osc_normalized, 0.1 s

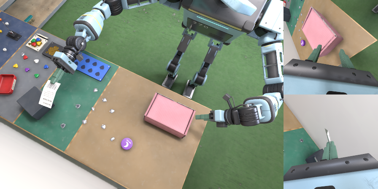R 797 -516 206, 99 8 -9, 11 -30 95, 0. L 610 148 111, 12 -63 -77, -44 66 -61, 59. Base. Camera 994 -30 1003, -37 -13 -92, -44 89 5

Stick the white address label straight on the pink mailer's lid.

[-0.050, 0.141, 0.045, 0.064, -0.024, 0.064, 1.00, 0.000, 0.000, 0.000, 0.000, 0.000, 0.000, -0.07, 0.000, 0.000, 0.000]
